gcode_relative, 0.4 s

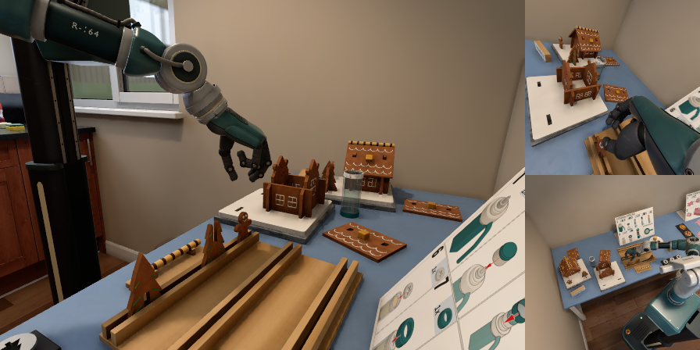R 514 -225 164, -6 21 -98, 95 30 1, 21, tips 15 29 124, 24 64 125, 7 65 125, -10 40 66, -21 39 60. Base. Camera 622 -772 308, -12 96 -25, 99 13 2

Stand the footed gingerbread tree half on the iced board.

G91 G1 X-28.5 Y-75.8 Z-30.1 A7.1 B2.1 C-26.8 S20.8
